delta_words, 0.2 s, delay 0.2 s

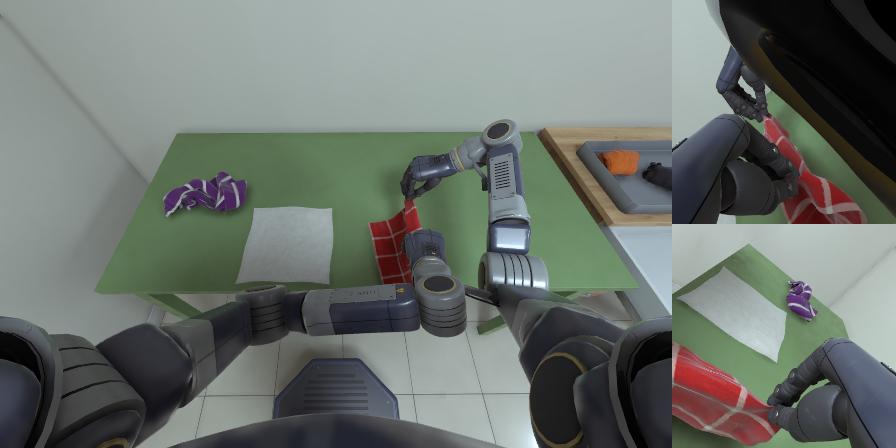R 202 544 459, -22 98 2, -97 -22 8, 0, tips 15 40 125, 22 51 126, 8 51 127, -13 47 122, -28 49 109. L 200 542 273, 6 96 28, -19 28 -94, 0, tips 14 -43 125, 21 -54 127, 4 -53 126, -13 -47 122, -28 -49 110. Base. Head 0 56. Camera 1490, 0 83 56, 100 0 0

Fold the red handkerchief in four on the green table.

R right 15 down 9 away 2 tipaway 0t504536481i497479490m497487493r500500500l500500500 L right 16 down 10 near 1 tipnear 1 tipleft 1t505466482i498524489m501511494r500500500l500500500 B500500500
